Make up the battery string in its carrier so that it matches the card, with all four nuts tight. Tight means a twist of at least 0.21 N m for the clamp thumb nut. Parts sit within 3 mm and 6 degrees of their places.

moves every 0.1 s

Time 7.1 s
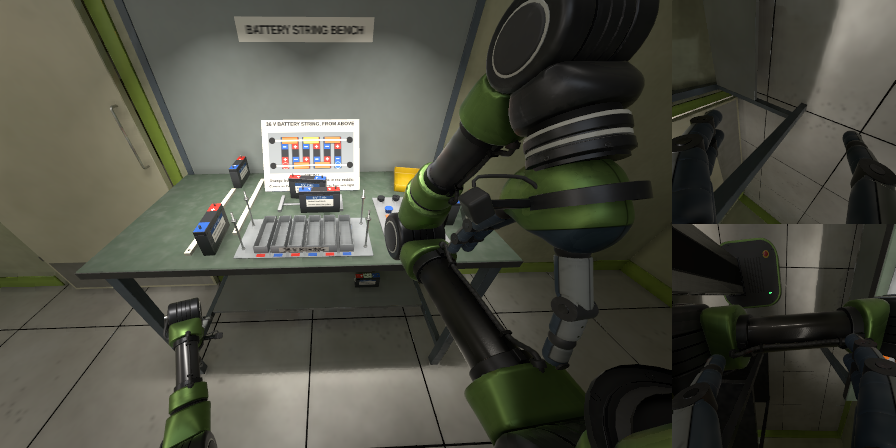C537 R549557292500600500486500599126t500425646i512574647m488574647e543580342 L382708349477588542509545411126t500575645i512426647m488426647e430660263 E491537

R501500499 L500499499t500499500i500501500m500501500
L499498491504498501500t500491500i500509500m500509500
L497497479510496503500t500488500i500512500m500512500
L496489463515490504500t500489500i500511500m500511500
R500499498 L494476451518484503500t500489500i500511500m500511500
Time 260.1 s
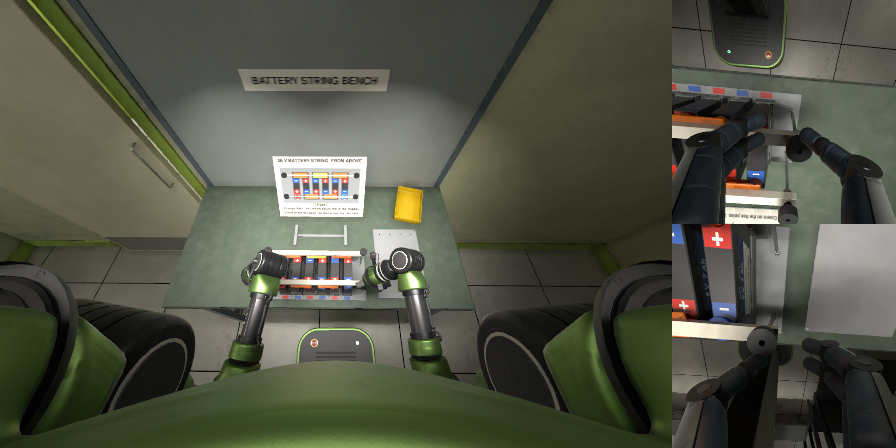C560 R533708304500600500599500515039t500472645i512528647m488528647e558655222 L436708306500600500400500502038t500527645i512472647m488472647e441655220 E500560

R489500527t500494501 L480500520t500506501
R501500530t500497500 L490501512t500503501
R514500523 Lt500500501
R524500512t500502499 Lt500498500
R527499495t500503500
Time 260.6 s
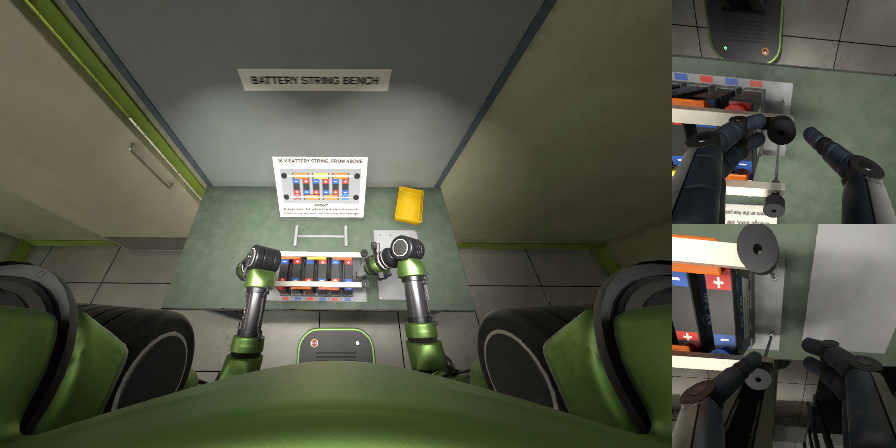C560 R537709312500600500599500515044t500467646i512528647m488528647e557657228 L433708308500600500400500502041t500530646i512472647m488472647e444656221 E500560

R523499482t500504500
R513500468t500505500
R500500462t500501500
R482501469
R468500485t500497500
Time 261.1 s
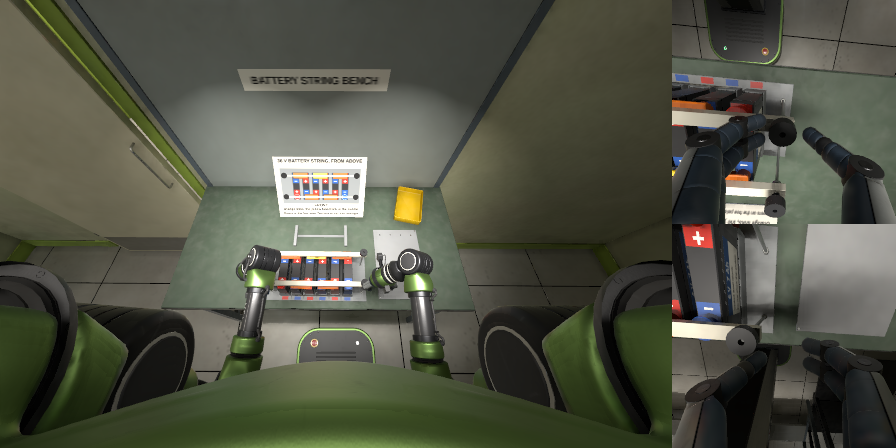C560 R538709301500600500599500515039t500472645i512528647m488528647e556655219 L433708308500600500400500502040t500529646i512472647m488472647e443656222 E500560

R465499505
R469499519
R481499519
R491500510
hold
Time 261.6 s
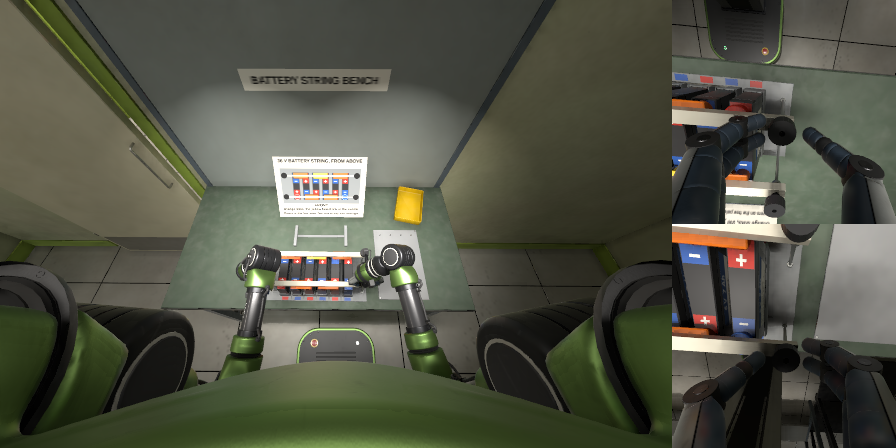C560 R528708306500600500599500515040t500471645i512528647m488528647e560656223 L433708308500600500400500502040t500529646i512472647m488472647e444656221 E500560

hold
hold
hold
hold
hold
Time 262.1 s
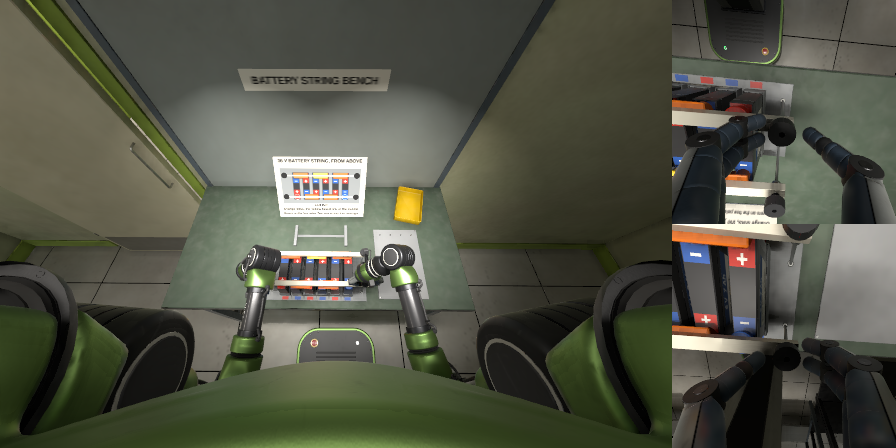C560 R528708306500600500599500515040t500471645i512528647m488528647e560656224 L433708308500600500400500502040t500529646i512472647m488472647e444656222 E500560

hold
R506500500
R510500501
R512500509
R512500517
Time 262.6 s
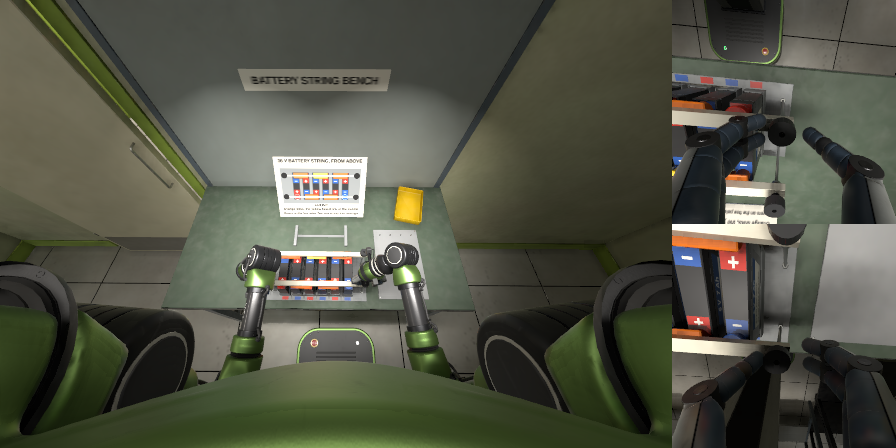C560 R531709308500600500599500515042t500469646i512528647m488528647e559657225 L433708308500600500400500502040t500529646i512472647m488472647e444656222 E500560

R518499519t500501500
R525500513t500504500
R528500499
R525500483t500507499
R515500468t500506499
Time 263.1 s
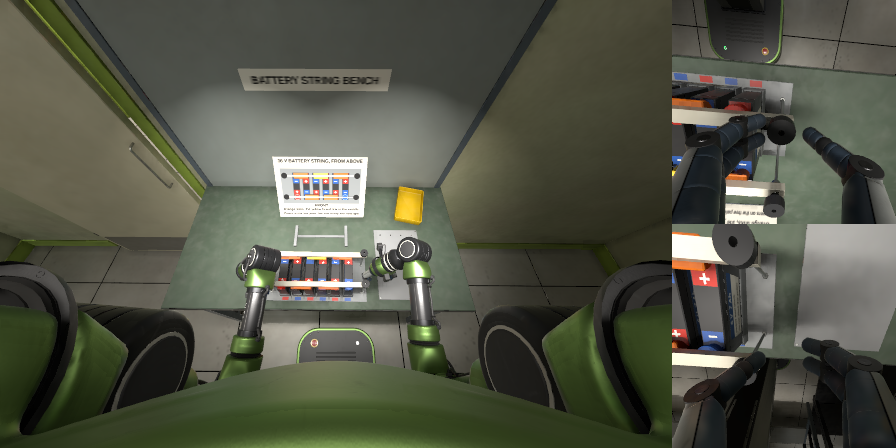C560 R541708309500600500599500514037t500474645i512528647m488528647e556657226 L433709308500600500400500502040t500529646i512472647m488472647e444656220 E500560

R502500460t500503499
R483500468
R469500484t500498501
R464500506t500497501
R469499519
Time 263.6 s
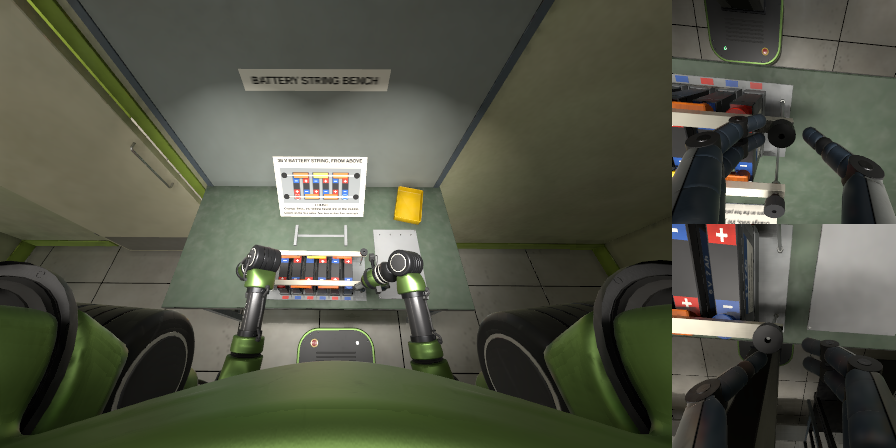C560 R531708303501600500599499515039t500472646i512528647m488528647e559655219 L433708309500600501400500502040t500529646i512472647m488472647e444656223 E500560

R481499520t500498500
R492500510
hold
hold
hold
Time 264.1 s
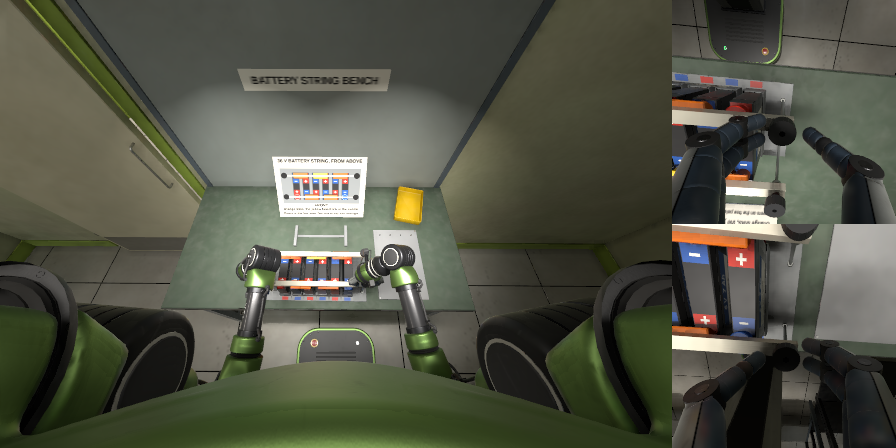C560 R528708306500600500599500515040t500471646i512528647m488528647e560656223 L433708308500600500400500502040t500529646i512472647m488472647e444656221 E500560

hold
hold
hold
R500500500
hold
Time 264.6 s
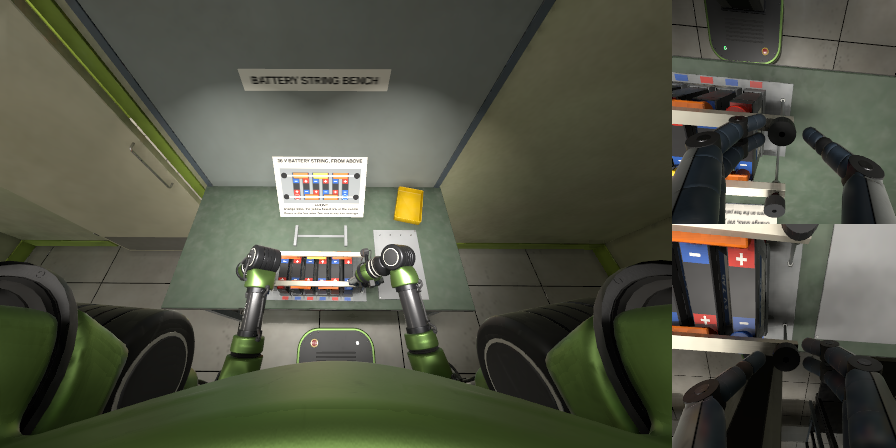C560 R528708306500600500599500515040t500471645i512528647m488528647e560656223 L433708308500600500400500502040t500529646i512472647m488472647e444656222 E500560

R500500500
hold
hold
hold
R500500499t500505500i500495500m500494500 L501500499t500494500i500505500m500506500
L501501499
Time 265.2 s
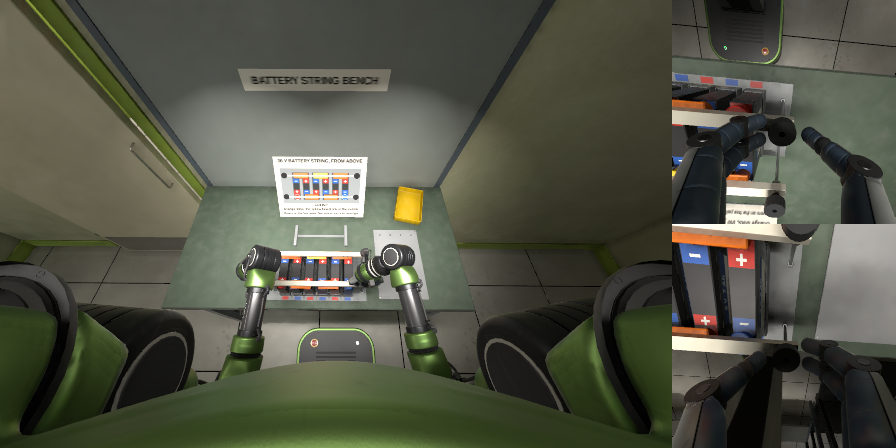C560 R528709306500600500599500515035t500473646i512526647m488525647e560656224 L433708308500600500400500502035t500526646i512474647m488475647e444656222 E500560

R500500498t500505500i500495500m500494500 Lt500494500i500505500m500506500
R500499498t500505500i500495500m500494500 L500499499t500494500i500505500m500506500
Rt500505500i500495500m500494500 L500499499t500494500i500505500m500506500
R500500499t500505500i500495500m500497500 L500500499t500494500i500505500m500506500
R500501499t500505500i500499500m500500499 L500501499t500500499i500506500m500501500
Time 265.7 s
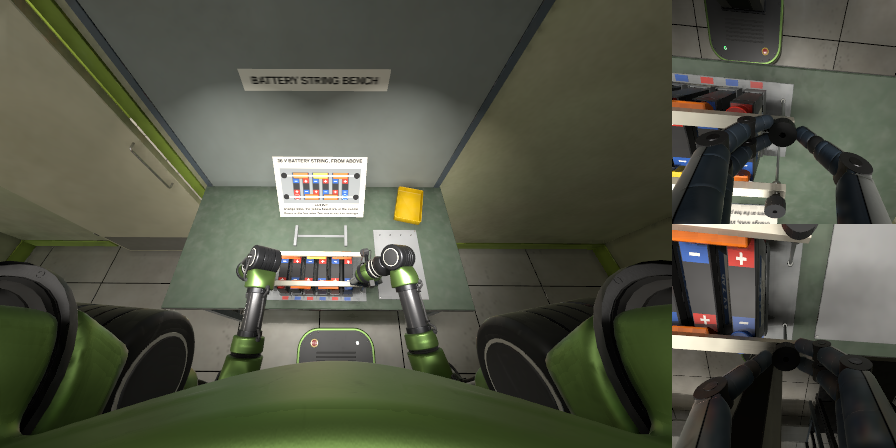C560 R528709306500600500599500515024t500480646i512520647m488520647e560656224 L433709308500600500400500502023t500520646i512480647m488481648e443656222 E500560

R500502500500503500500t500504498i500496498m500495498 L500502499499504499500t500494498i500504499m500505498
R500502500500519500500t500511495i500490496m500488496 L500502499499522499500t500486494i500509496m500511496
R500502500500537500500t500518492i500485494m500483494 L500501500500543500500t500478491i500514494m500516494
R500501500500550500500t500520491i500484494m500482493 L501501500500558500500t500477490i500516494m500517494
R500500500501554500500t500519492i500485495 L501500499501563500500
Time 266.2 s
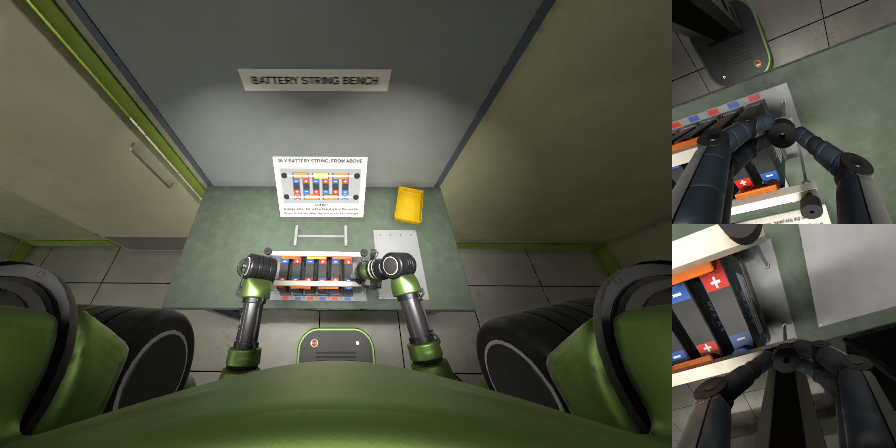C560 R528709306501600499596499471020t500482644i512518646m488519646e562655218 L433709309501600499415501552019t500519645i512482646m488483647e444654215 E500560

R500500500501552500500m500482494 L501500499501561500500
R500500499501549501500 L501500499501557500500
R500500499501538501500 L501500499501544501500
R500500499501524501500 L501500500502526501500
L500500500502512500500
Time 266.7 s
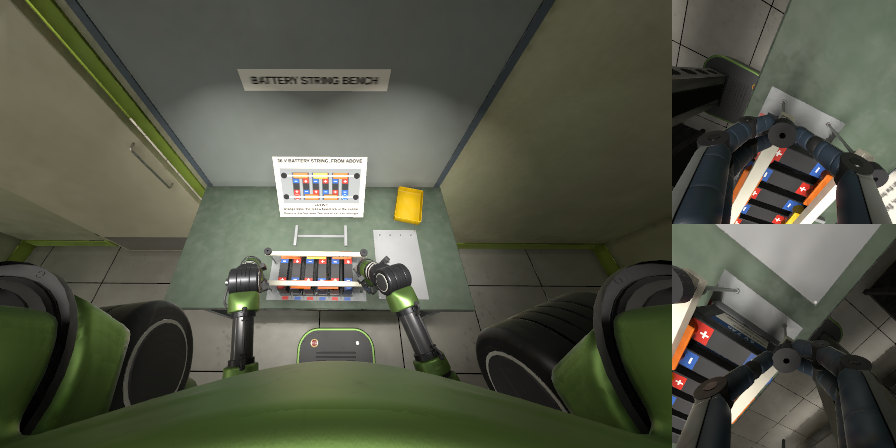C560 R528709307500600500564500423020t500482644i512518646m488519647e567652212 L433709309499600499466500594019t500519645i512482646m488483647e450650207 E500560

hold
R499500499
L500500499500500500500
hold
Rt500518493i500487496 Lt500480492i500515494m500516494
Rt500509497i500493498m500491497 Lt500490497i500507498m500508498
R499499499t500499500i500499500m500500501 L500499499t500501500i500500501m500500501
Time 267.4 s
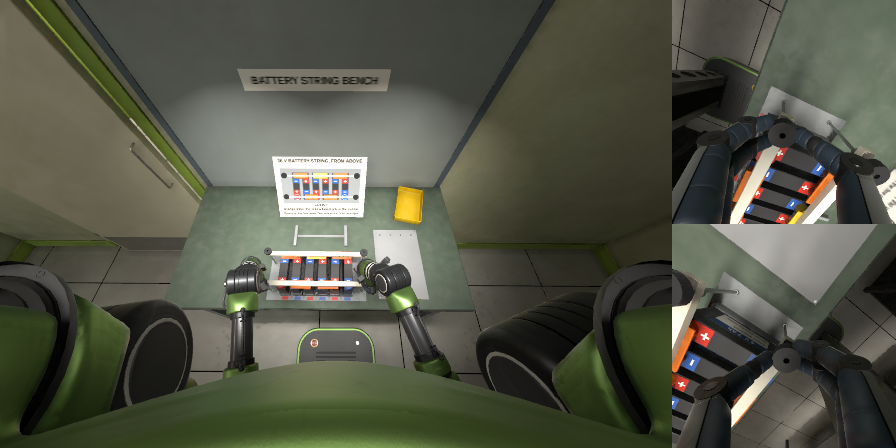C560 R528709307500600500563500423021t500481644i512518646m488520647e568652212 L433709309500600500468500595020t500519645i512481647m488482647e451650207 E500560

R499498499t500498500i500502500m500502500 Lt500501500i500498500m500498500
Rt500498500i500503500m500503500 L500498500t500502500i500497500m500497500
R499499499500491500500t500497500i500504500m500503500 L500499500500489500500t500503499i500496499m500496499
R500499499500476500500m500503500 L500499499500471500500t500505500i500495500m500494500
R500499499500462500500 L499500499500455500500
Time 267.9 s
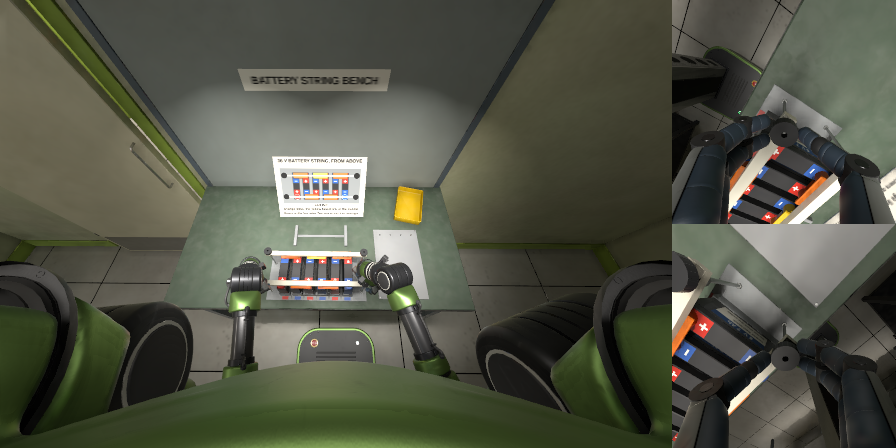C560 R528709306500600500575500434029t500477645i512523646m488524647e567652212 L433709308500600499449501586031t500525645i512476647m488477647e449650207 E500560

R500499500500453500500t500498500i500501500 L499499500500445500500t500502500i500498500m500497500
R499500500500448500500t500503501i500496501m500494500 L498499501500439501500t500495500i500505500m500506500
R499499500500445501500 L499499501500435501500t500495500m500506500
R500500500500448501500i500495500m500494499 L499500501500439501500i500505500m500506500
R500500500500465501500t500505500i500499499 L500500500500459501500t500495500i500505500
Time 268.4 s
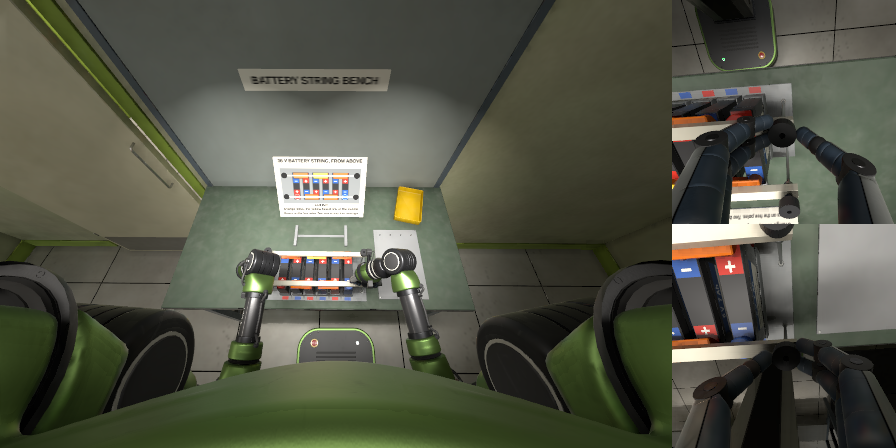C560 R528709306500600501600500507024t500479646i512521647m488519647e560656221 L433709308500600501401500512024t500521645i512480647m488480647e443655218 E500560

R500501500t500501500i500497499m500498499 Li500502500m500501499
Rt500508497i500492498m500492498 L500501499499495500500t500496499i500504499m500505498
R500501500499504499500t500516493i500486496m500485495 L500502499499504499500t500489495i500510496m500511496
R500501500499521499500t500521491i500482494m500481493 L500502500499524499500t500481491i500515494m500517494
R500501500500538500500t500517493i500486495m500484494 L501501500500545500500t500486494i500511496m500512496
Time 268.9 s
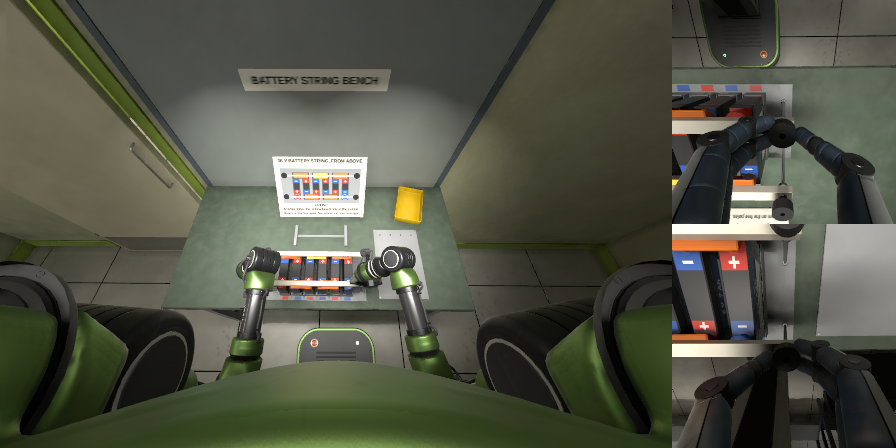C560 R528709306500600500600500501020t500482645i512519647m488519647e560656222 L433709308500600499402501519020t500519644i512482646m488482646e444655220 E500560

R500500500500550500500t500518492i500485495m500482494 L501500500500559500500t500486495i500512496m500512496
R500500499500553500500t500519492m500481493 L501500500501562500500t500484494i500514495m500514495
R500500498500552500500m500480492 L501500499501560500500t500482493i500515495m500515495
R500500498501549501500t500519492m500479492 L501500499501556500500t500481492i500516494m500516494
R499500498501538501500 L501500500501543500500
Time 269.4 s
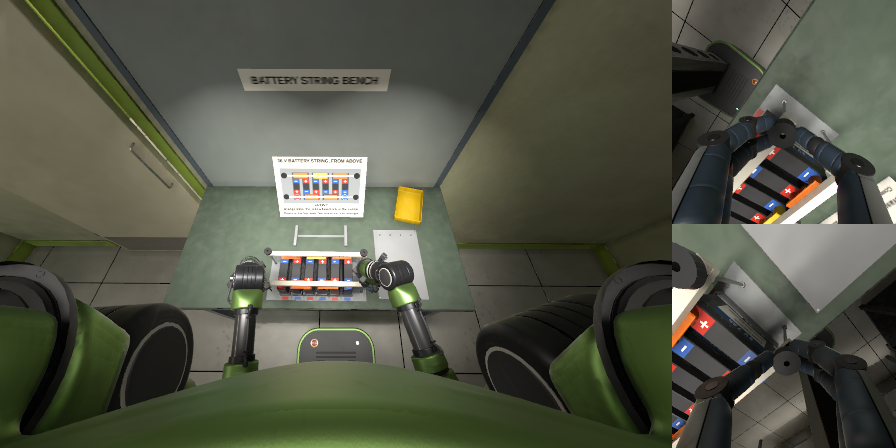C560 R528709307501600500573499431018t500483644i512514646m488521647e565653213 L433709308500600498454501589019t500519644i512482646m488483646e448651208 E500560

R498500496501523501500i500491496m500477491 L500500500502525500500m500515495
R497500496 L500500500502511500500
Ri500494497
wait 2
R497499496t500512495i500496498m500484494 L500499500t500488496i500511497m500510497
Rt500503499i500499500m500496499 Lt500497499i500503499m500503499
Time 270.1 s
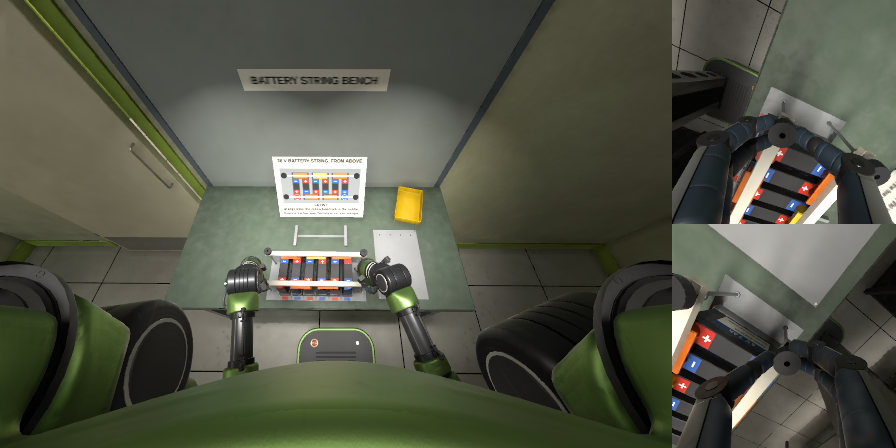C560 R528709307500600501564500423019t500482644i512514645m488522647e567652211 L433709308499600499468500595020t500519644i512482646m488482646e451650206 E500560

R497498496t500499500i500501500m500501500 L500498500t500501500i500499500m500499500
R497498496499499500500t500498500i500502500m500502500 L500498500500497499500t500502500i500498500m500498500
R497498496499486500500t500497500i500503500m500503500 L500499499500482499500t500503500i500497500m500497500
R497499496499471500500t500496500i500507500m500504500 L499499499500465499500t500503500m500497500
R497499496500458501500t500494500i500509500m500502499 L498500499500451500500i500498500
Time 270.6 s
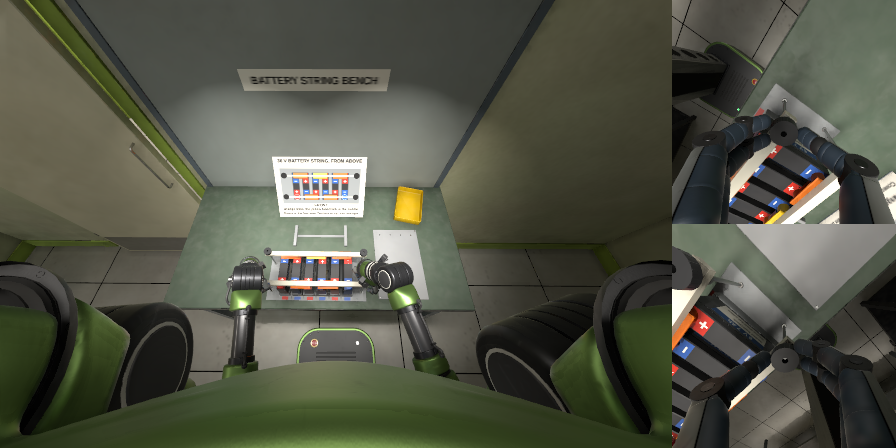C560 R528709306501600500579499438029t500477645i512520646m488526647e566652212 L433709308501600499444501583028t500523645i512478647m488478647e448651208 E500560

R498499498500450501500i500508500m500500499 L498499500501442501500
R499499499500446501500t500503501i500502501m500494500 L499499501501437501500t500501501i500505500m500505500
R500499501500445500500t500504501i500501501m500495500 L500499501500434501500
R500500501500455500500i500501500m500495500 L500500500500446501500i500505500m500505500
R500501500499473501500t500505500i500501500m500494500 L500500500499468501500t500498499i500502499m500502499
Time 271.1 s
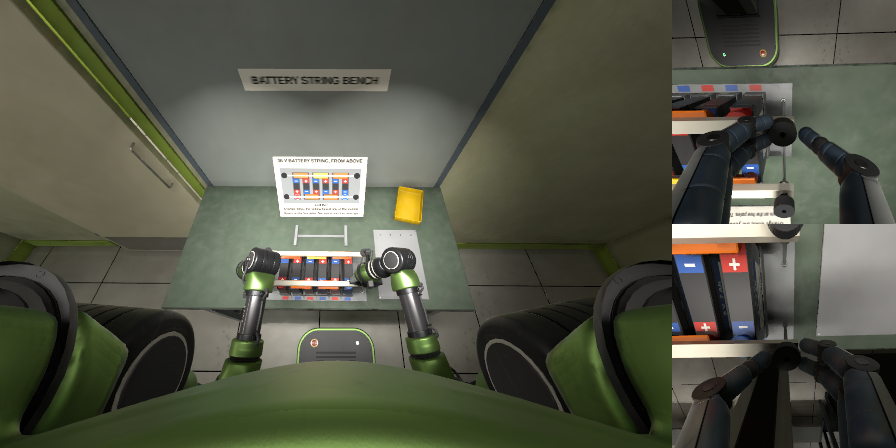C560 R528708306500600501600500505029t500478646i512525647m488522647e560656221 L433709308500600501401500513027t500525646i512480647m488481647e444655220 E500560

R500501499t500506500m500499500 L500501500t500491497i500506497m500506497
R500501499t500506500 Lt500484494i500512495m500512495
R500501499500510499500t500504498i500497499m500495498 L499501500500512499500t500481492i500516494m500516494
R500501500500528499500t500511495i500491498m500488497 L500501500500533499500t500483493
R501501500500544500500t500518491i500485496m500482494 L500500500500552500500i500516495
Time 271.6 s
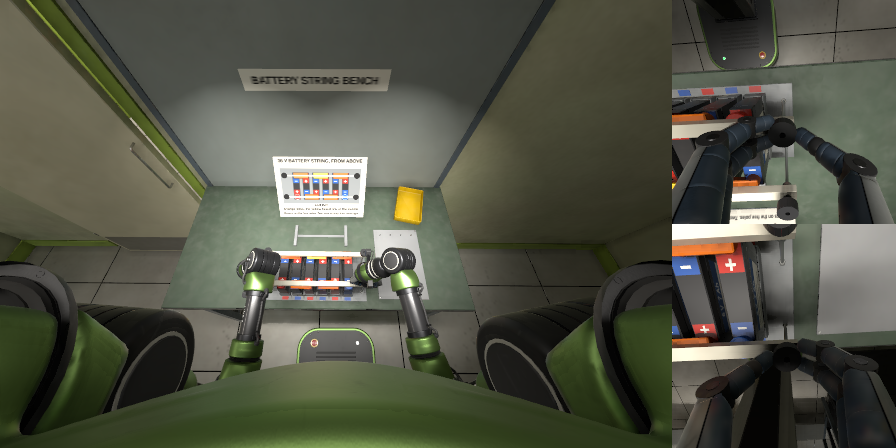C560 R528709306500600499600500495022t500482645i512522646m488520647e560656221 L433709309500600500403501525020t500519643i512481646m488483646e444655220 E500560

R501500500500552500500 L501500500500562500500t500484494i500517494
R501500501501553500500t500520491i500488496m500483493 L501500500500562500500
R501500502501551500500m500485494 L501500500500559500500
R501500500501545500500m500483494 L500500500501552501500
R501499500501531500500 L500500500502536501500
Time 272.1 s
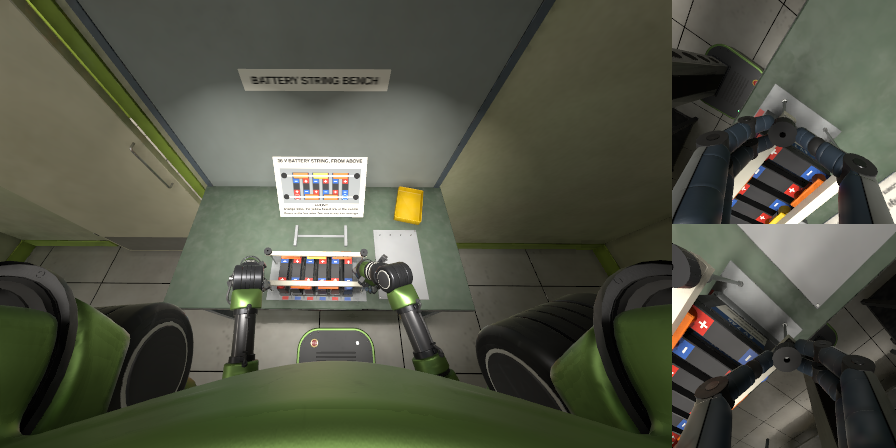C560 R528709306500600499570499429020t500482645i512520645m488519647e566652213 L434709309500600498457501590019t500519643i512481646m488484645e448651208 E500560

R501499499501518500500 L499500500502520500500
hold
hold
Ri500492497m500481492 Li500519493m500511496
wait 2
L498499499t500489496i500514495m500508497
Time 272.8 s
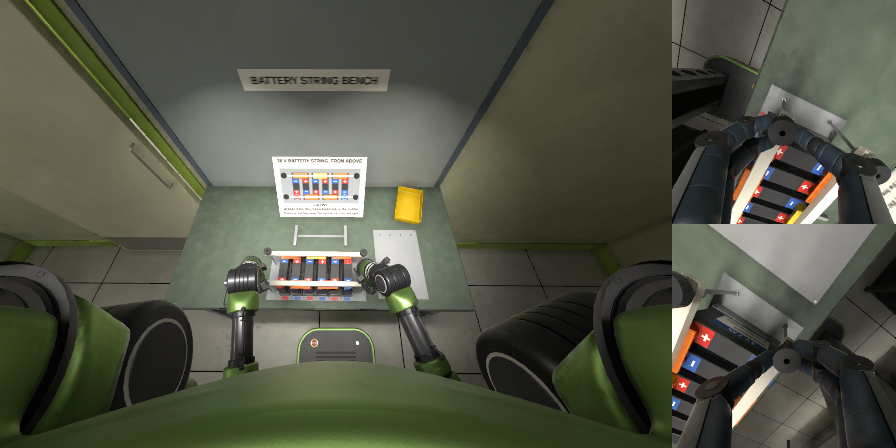C560 R528709307500600500563500422020t500482645i512518645m488520647e568652212 L433709309500600499467501594019t500519643i512480646m488485645e450650207 E500560

Lt500497499i500504499m500502499
L498498499t500501500i500499500m500499500
L498498498500498500500t500502500i500498500m500498500
L498498498500483500500t500503500i500498500m500497500
L498499498500466500500i500498500
L498500498500451500500
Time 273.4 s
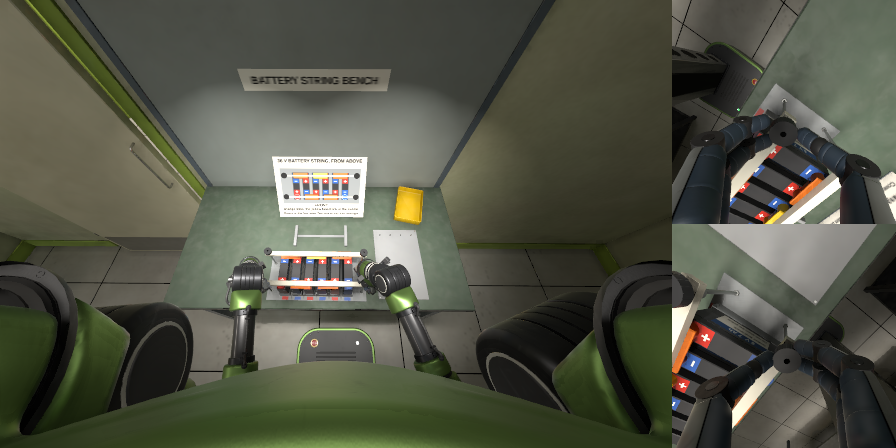C560 R528709307500600500563500422020t500482645i512519645m488520647e568652211 L433709308500600499444501583027t500523644i512476647m488481646e448651207 E500560

L498499499501442501500
L499499500501437501500t500504502i500505500m500503501
L499499499500435501500m500498501
L499500499500446501500i500505500
L500500499499468500500i500502500
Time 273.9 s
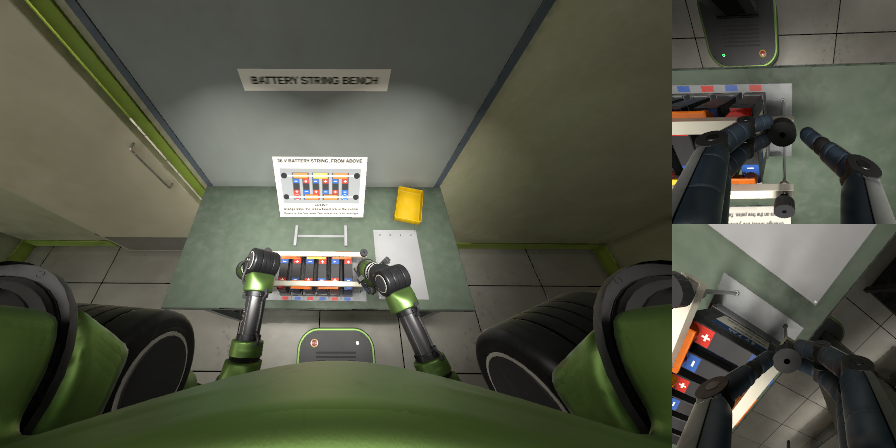C560 R528709306500600500563500422020t500483645i512519645m488520647e568652211 L433709308500600501400500508030t500526645i512480647m488479647e443655219 E500560

L500501499499487500500t500492498i500506498m500508498
Lt500484495i500512496m500514496
L500501499500511500500t500479492i500516494m500518494
L500501500500533500500t500484493
L500500499500552500500t500483493i500517494m500516494
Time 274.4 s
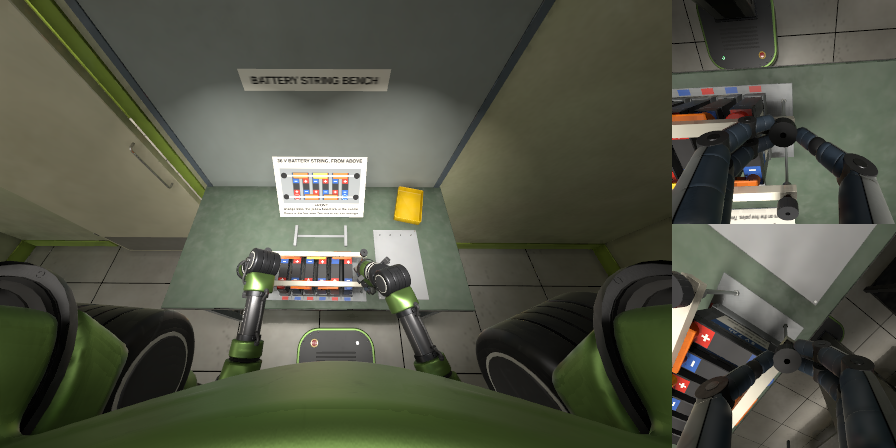C560 R528709306500600500563500422020t500483644i512519645m488520647e568652211 L433709308500600500401500517020t500520644i512482646m488484646e443655219 E500560

L500500499500562500500
L500500497500563500500t500484494i500519493m500511496
L499500497500560500500i500520492
L498500496501552501500t500484494i500523491
L496499496502536501500i500524491m500503499
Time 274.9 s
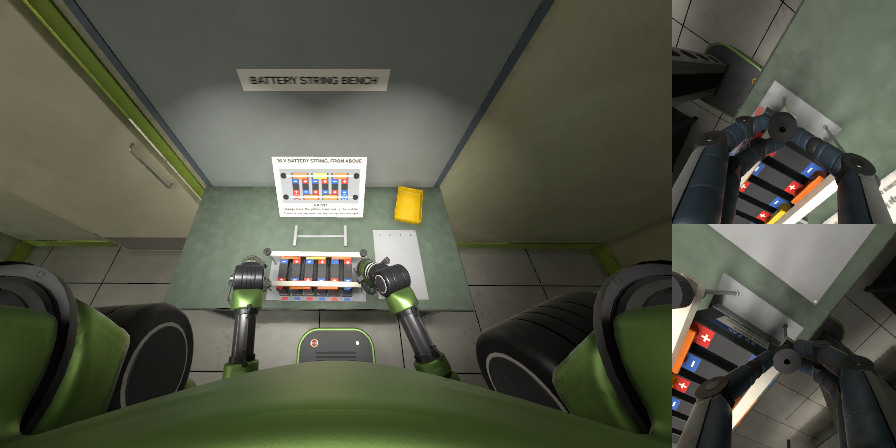C560 R527709306500600500563500422020t500482645i512518645m488520647e568652211 L434709309500600499458501591013t500517643i512478647m488494643e447651208 E500560

L495499496502520501500i500521493m500506497
hold
Rt500519492
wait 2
Rt500513495i500495498m500486495 Lt500489496i500516495m500504498
Rt500504499i500498500m500496499 Lt500497499i500505499m500501499
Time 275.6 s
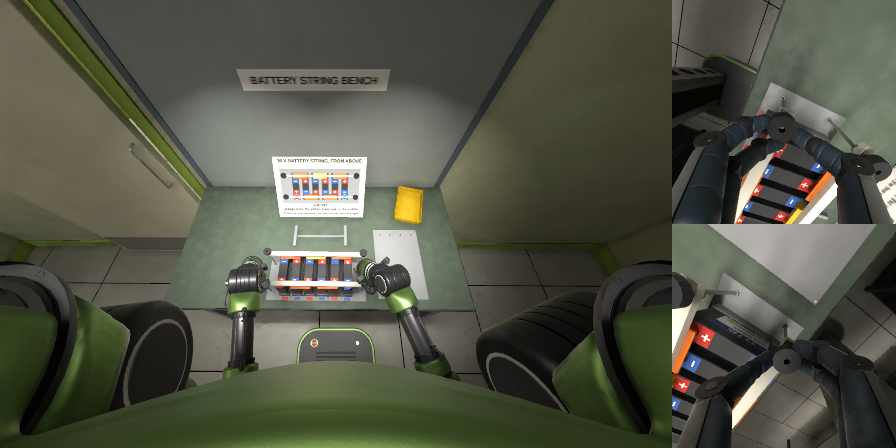C560 R527709306500600500563500422020t500482645i512518645m488520647e567652211 L434709309500600500467500595013t500517643i512478647m488495643e449650206 E500560

Rt500499500i500501500m500501500 Lt500501500i500499500m500499500
Rt500498500i500502500m500502500 Lt500502500i500498500m500498500
Rt500498500i500504500m500503500 Lt500503500i500497500m500496500
Rt500496500i500505500m500505500 Lt500505500i500497499m500494500
Rt500492500i500507501m500506500 Lt500509501i500495499m500480502
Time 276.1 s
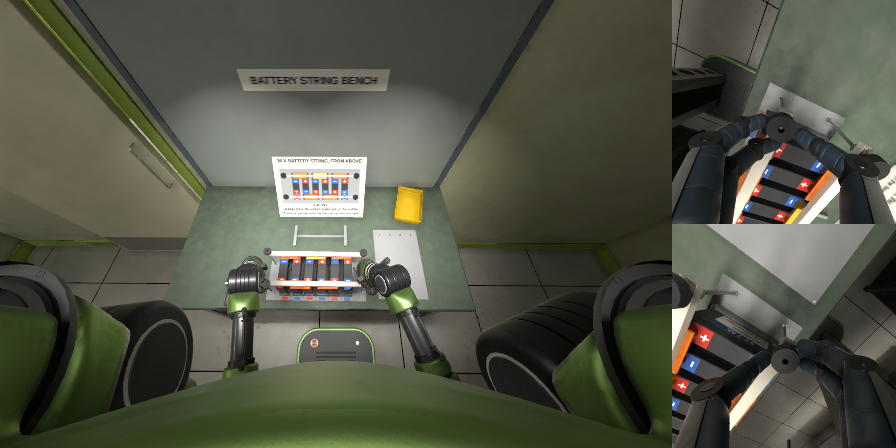C560 R528709306500600500562500422030t500477645i512523645m488524647e567652211 L434709309500600501468499595023t500522643i512473647m488490643e450650206 E500560

Ri500505501 Lt500507501i500498499m500476502
Lt500505502m500475503
Ri500502501 L498500498m500487501
R500498500 L500497499t500502501m500500501
R501490501 L501488500m500505500
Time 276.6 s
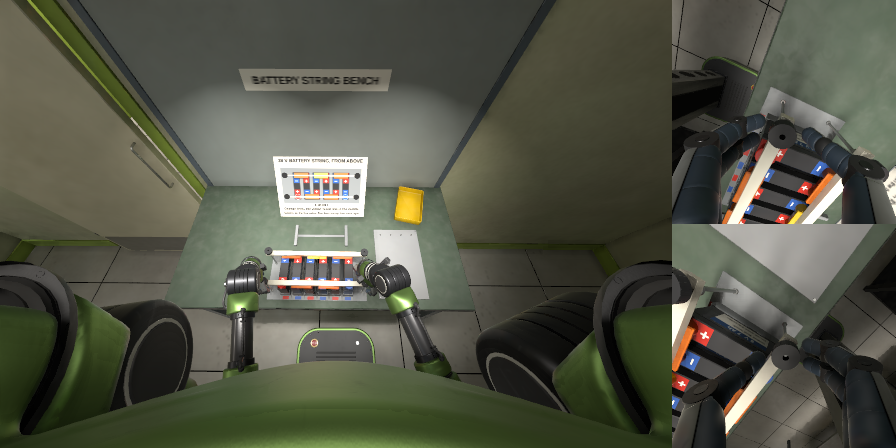C560 R528709306500600500562500422040t500471645i512528647m488528647e569652212 L433708309500600500468499595042t500529645i512472646m488468646e451650207 E500560

R501481502500499500500 L501479502499498500500m500505500
R499474508500495500500 L499473510500492500500m500503500
R497474517500488500500 L497474521500483500500
R495481532500475500500 L495482536500469500500
R494490544500463500500 L494491547499457500500
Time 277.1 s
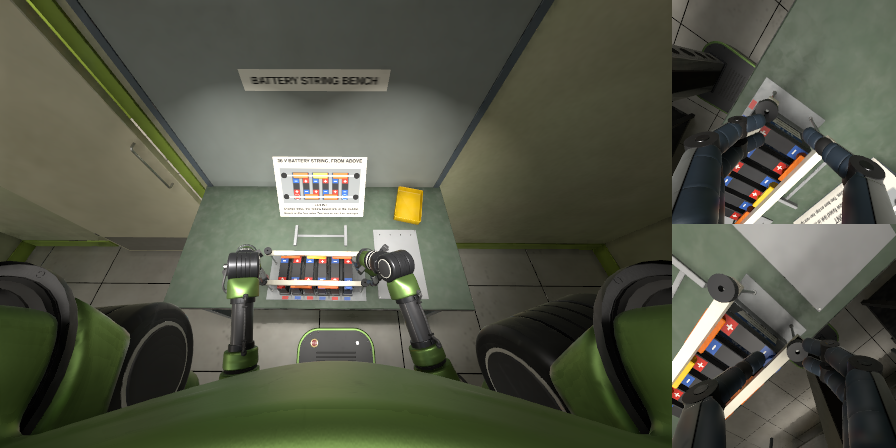C560 R527699314500600500577500436040t500471645i512528647m488528647e564654219 L432699318500600500445500583040t500529645i512472646m488472646e448654215 E500560

R496496552500453500500 L495497551499447500500
R499497551500449500500 L498498549500444500500
R504498544500451501500 L503499541501446500500
R506500534500458501500 L506500532501452501500
R507506522500469500500 L507505520500464501500
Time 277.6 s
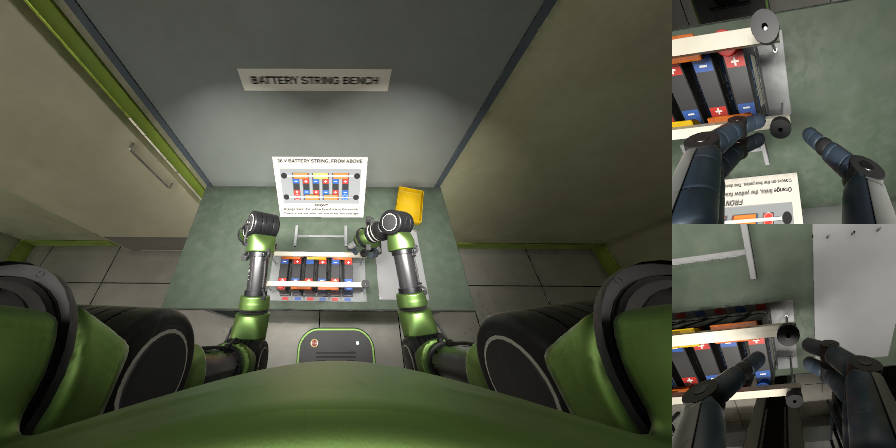C560 R528699333500600500600500502040t500471645i512528647m488528647e556659246 L433699335500600500402500518040t500529645i512472646m488472646e446659244 E500560

R505511512500480500500 L505511511500476500500
R502516504500490500500 L503516504500488500500
R500517500 L501518500
R500517499 L501517499
R500515499 L500515499
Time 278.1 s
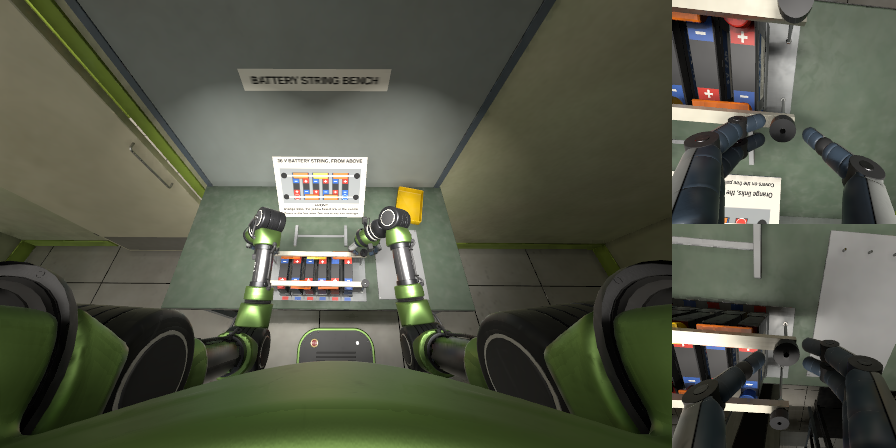C560 R528705335500600500599500515040t500471645i512528647m488528647e555659253 L434705338500600500400500503040t500529645i512472646m488472646e446659252 E500560

R501511500 L500510500
L500506499
R500502499
hold
hold
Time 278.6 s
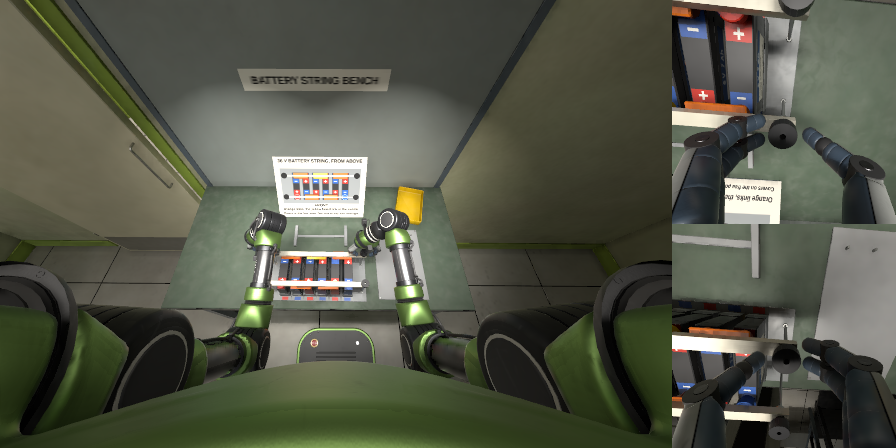C560 R528708335500600500599500515040t500471645i512528647m488528647e555659252 L434708338500600500400500503040t500529645i512472646m488472646e446659251 E500560

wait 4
R501499499
hold
hold
R500499498
hold
hold
R501499499 L501499499
R505498500 L505497499500499500500
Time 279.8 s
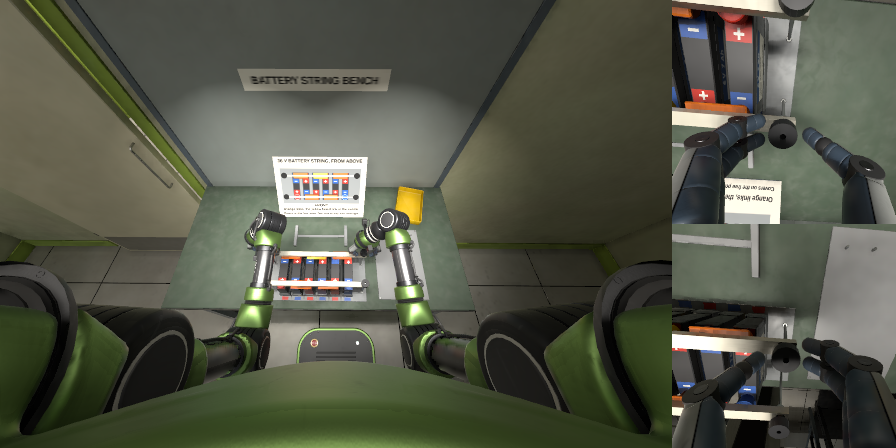C560 R529708335500600500599500515040t500471645i512528647m488528647e555659252 L434708338500600500400500503040t500529645i512472646m488472646e446659251 E500560

R510497502499499499500 L510496500
R512497510 L513496508
R513498517 L515498515
R518499519 L521499515
R525500513t500504500 L527500508t500496500
